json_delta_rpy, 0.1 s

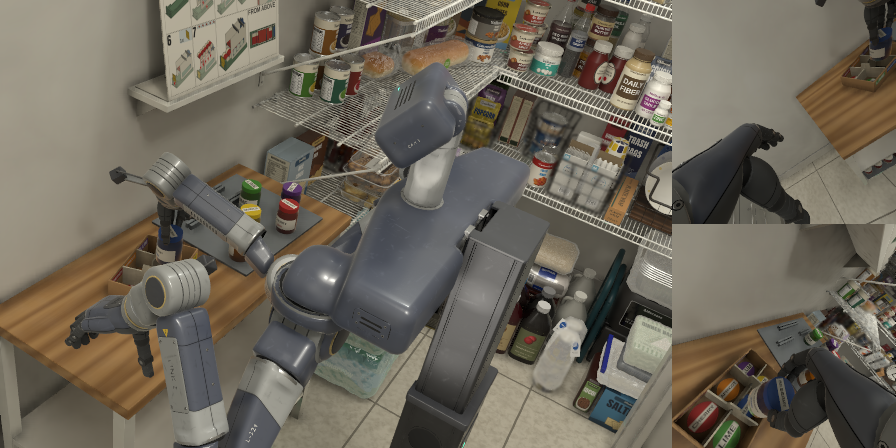R 556 -44 154, 0 0 -100, 42 -91 0, 44, tips 15 16 124, 24 75 125, 6 75 125, -10 43 56, -22 41 51. L 331 343 241, 0 0 -100, -100 0 0, 96, tips 15 12 123, 21 -106 124, 4 -106 125, -13 -107 122, -28 -104 102. Base. Camera -226 932 1070, 32 -77 -56, -85 -49 18

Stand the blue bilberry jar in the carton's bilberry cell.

{"right": {"position": {"x": 1.2, "y": -0.7, "z": -7.0}, "grip": 0.30}}
